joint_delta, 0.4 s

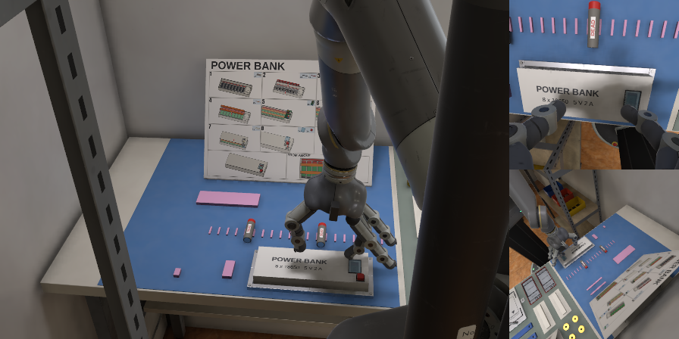R joints -27 33 -28 127 38 33 65, 491 42 81, 4 10 -99, -38 -92 -11, 74, tips 0 -51 176, 30 124 157, 0 47 177, -30 121 160. Torso joints 818. Base. Camera -308 340 860, 80 -17 -57, -24 -97 -5

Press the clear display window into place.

R439439401524365555560491t500506499i500499501m500493499r500503498 B500500500
